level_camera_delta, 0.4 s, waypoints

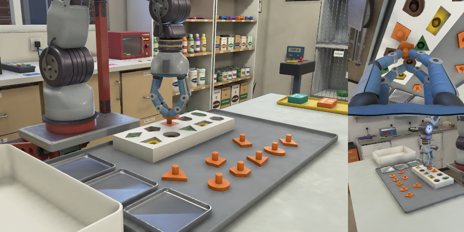R -8 224 854, 1 100 1, 98 -1 -19, 9, tips 18 -13 146, 18 12 146, -18 6 144, -18 -6 144. Base. Camera 318, 0 27 96, 100 -1 0

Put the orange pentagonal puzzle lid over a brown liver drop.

R453521486500493501491t500510496i500487495m500494498r500506498 B500500500
